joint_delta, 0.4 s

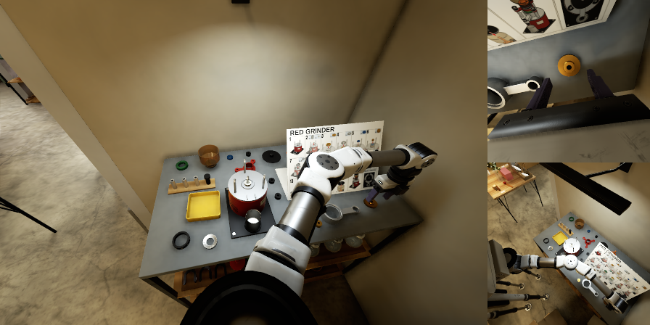R joints 22 90 96 53 87 85 91, 688 -504 56, 0 0 -100, 24 -97 0, 68. Torso joints 636. Base. Head 4 44. Camera 252 5 632, 72 5 -69, 6 -100 0

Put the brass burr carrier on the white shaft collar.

R507492503481503493511500 B500500500
